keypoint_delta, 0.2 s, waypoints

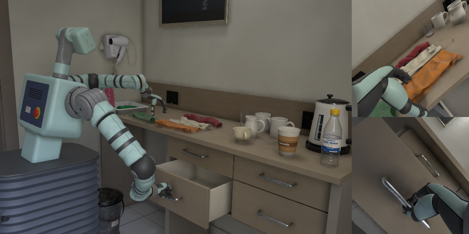R -27 697 1508, 43 81 40, 59 -59 55, 0, tips 13 35 103, 18 42 105, 4 38 104. L -84 333 1765, 15 99 -7, -73 7 -68, 68, tips 13 1 105, 17 -79 105, 3 -79 105. Base. Camera 1259, 0 20 98, 100 -2 0

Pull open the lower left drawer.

R487498488500499500500499500t504529483i497478488m501493496 L499500500504499503497499496t500500500i500500500m500500500
